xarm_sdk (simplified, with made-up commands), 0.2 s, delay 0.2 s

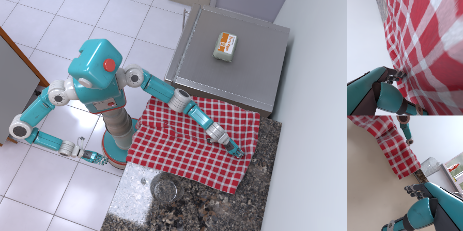R 264 -93 821, 26 43 -86, 44 75 50, 63, tips 10 -8 81, 14 68 82, 3 70 83, -8 70 80, -18 68 68. L 407 509 920, -6 64 -77, -100 -9 0, 63, tips 10 8 81, 13 -64 83, 3 -70 83, -9 -70 80, -18 -68 68. Camera 614 129 2122, -34 12 -93, 27 96 3
right.set_servo_cartesian([264.4, -93.3, 820.9, 149.7, 0.5, 149.5])
right.set_gripper_position(850)
right.move_thumb(10.0, -7.7, 81.2)
right.move_index(13.8, 68.3, 82.5)
right.move_middle(2.7, 69.6, 82.9)
right.move_ring(-8.3, 69.7, 80.5)
right.move_little(-18.5, 68.1, 67.9)
left.set_servo_cartesian([406.6, 508.8, 920.3, 180.0, 39.9, -84.7])
left.set_gripper_position(850)
left.move_thumb(10.0, 7.7, 81.3)
left.move_index(12.8, -64.0, 83.5)
left.move_middle(2.7, -69.6, 82.7)
left.move_ring(-8.7, -70.2, 79.8)
left.move_little(-18.4, -68.1, 67.9)

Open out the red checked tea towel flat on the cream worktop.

right.set_servo_cartesian([264.5, -93.0, 820.8, 149.7, 0.4, 149.5])
right.move_thumb(9.9, -7.9, 81.8)
right.move_index(13.8, 69.4, 82.0)
right.move_middle(2.7, 69.5, 82.7)
right.move_ring(-8.2, 69.9, 80.4)
right.move_little(-18.6, 69.0, 67.4)
left.set_servo_cartesian([406.2, 509.6, 918.6, 179.5, 40.1, -84.9])
left.set_gripper_position(846)
left.move_thumb(10.1, 7.3, 81.0)
left.move_index(14.3, -62.9, 83.9)
left.move_middle(2.7, -69.7, 82.7)
left.move_ring(-8.7, -70.3, 79.8)
left.move_little(-18.6, -68.8, 67.2)
